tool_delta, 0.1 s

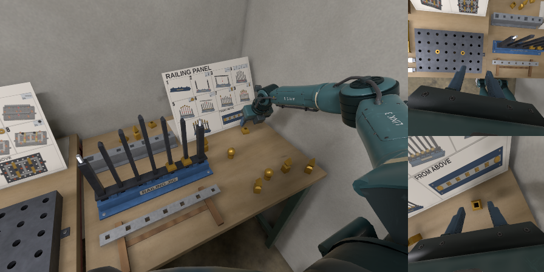R 196 505 667, -12 89 44, 97 0 26, 52. L -404 196 114, -10 94 32, 96 0 29, 45. Base. Head -27 41. Camera 571, 0 66 75, 100 0 0

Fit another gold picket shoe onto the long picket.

R495499520500500500500 L500500500 B500500500
